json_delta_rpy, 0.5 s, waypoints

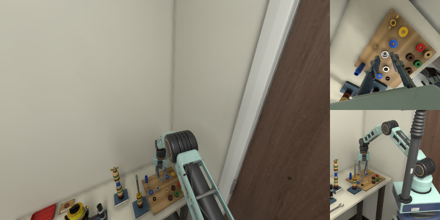R 552 309 56, 0 0 -100, 7 -100 0, 38. Base. Camera 10 156 799, 90 21 -38, 22 -97 0

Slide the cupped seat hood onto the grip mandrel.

{"arm": {"position": {"x": 0.4, "y": 0.1, "z": -31.0}}, "base": {"forward": -0.1, "left": -0.1, "turn_left": 0.0}}
